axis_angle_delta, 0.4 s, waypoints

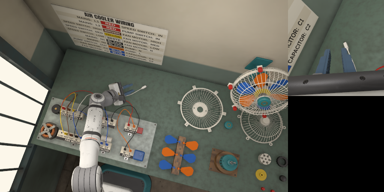R 694 36 123, 63 -53 -56, -77 -45 -45, 22. Base. Camera 362 -116 1255, 26 6 -96, 24 -97 0

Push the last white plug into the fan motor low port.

position: 2.4 -2.5 -7.7; rotation: -0.71 0.58 0.40 29.2
base: 0.0 0.0 0.0
